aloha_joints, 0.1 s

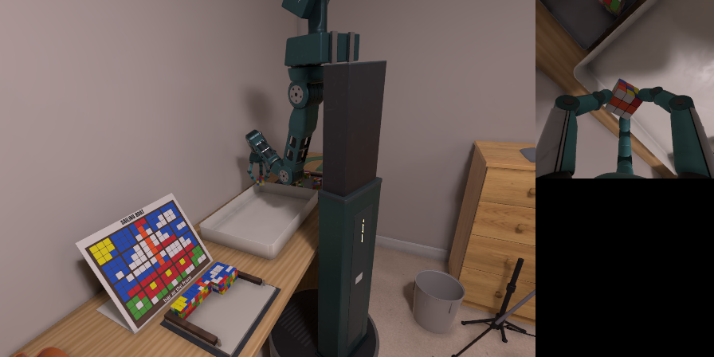R joints -1 9 116 -30 -95 -143, 451 -51 919, 0 -2 -100, -67 74 -1, 44, tips 0 -29 152, 27 16 152, -26 15 152. Torso joints 723. Base. Camera -584 768 1443, 71 -60 -38, -66 -75 -7
[-0.017, 0.165, 2.022, -0.521, -1.665, -2.491, 0.30, 0.000, -0.029, 0.152, 0.027, 0.016, 0.152, -0.026, 0.015, 0.152, 0.723, 0.000, 0.000, 0.000]

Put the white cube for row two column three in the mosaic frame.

[-0.182, 0.085, 2.127, -0.547, -1.721, -2.451, 0.20, 0.000, -0.017, 0.147, 0.012, 0.007, 0.145, -0.010, 0.006, 0.145, 0.723, 0.000, 0.000, 0.000]
